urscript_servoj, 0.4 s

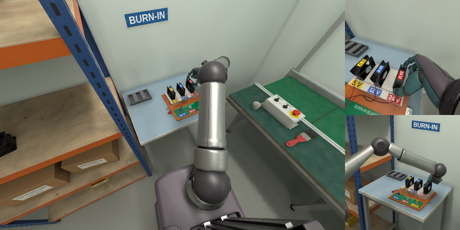R joints 19 62 -25 55 -107 -71 119, 686 -178 98, -10 49 -87, 98 19 0, 51, tips 15 2 124, 15 92 126, 6 45 63, -10 43 56, -22 42 50. Torso joints 630. Base. Camera 14 133 706, 57 -15 -81, -26 -97 0
servoj([0.3340, 1.0834, -0.4320, 0.9650, -1.8634, -1.2421, 2.0800])
rq_move(119)
set_thumb([0.015, 0.002, 0.124])
set_index([0.015, 0.092, 0.126])
set_middle([0.006, 0.045, 0.063])
set_ring([-0.010, 0.043, 0.056])
set_little([-0.022, 0.042, 0.050])
set_torso([0.630])
set_base([0.000, 0.000, 0.0000])

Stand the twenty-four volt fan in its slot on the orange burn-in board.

servoj([0.3355, 1.1028, -0.4277, 0.9662, -1.8541, -1.2301, 2.0619])
rq_move(160)
set_thumb([0.015, 0.017, 0.124])
set_index([0.016, 0.077, 0.126])
set_base([0.000, 0.000, -0.0004])
